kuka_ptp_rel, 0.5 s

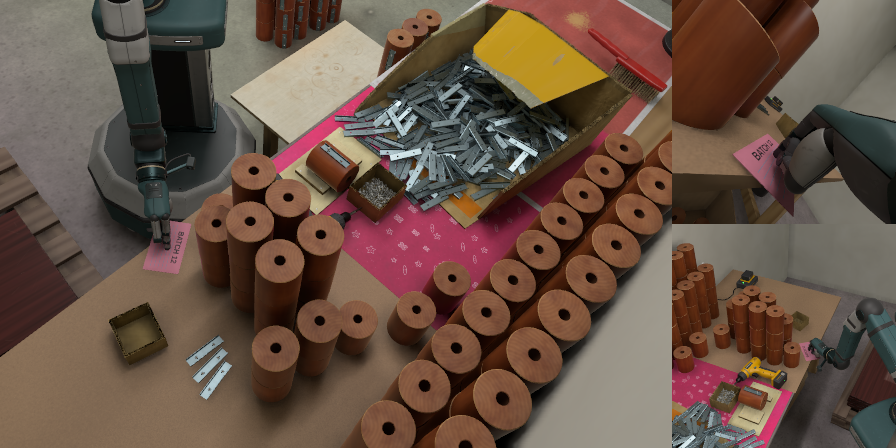R joints -8 53 119 -65 2, 639 99 691, 57 10 -82, 81 9 57, 0, tips 21 44 81, 17 49 125, 6 43 74. Torso joints 487. Camera 1257 301 1829, -51 13 -85, 5 99 13

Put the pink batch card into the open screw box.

PTP_REL {A1 0.17, A2 -1.88, A3 1.65, A4 0.15, A5 -0.02}
SET_index({index_x 0.3, index_y -1.4, index_z -0.5})
